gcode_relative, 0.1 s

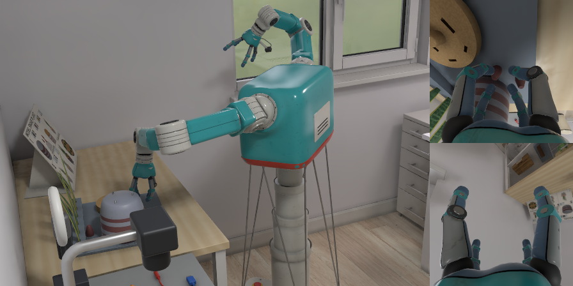R 329 -278 434, 64 1 -76, 53 72 46, 126, tips 0 -73 123, 72 0 123, 0 72 123, -72 0 123. L 383 443 77, 4 18 -98, -28 -94 -18, 37, tips 0 25 123, 25 0 123, 0 -25 123, -25 0 123. Base. Camera -674 1853 920, 44 -82 -35, -89 -46 -5

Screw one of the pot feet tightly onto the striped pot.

T2 G91 G1 X1.1 Y3.8 Z0.6 A1.0 B0.4 C-3.2 S37.0
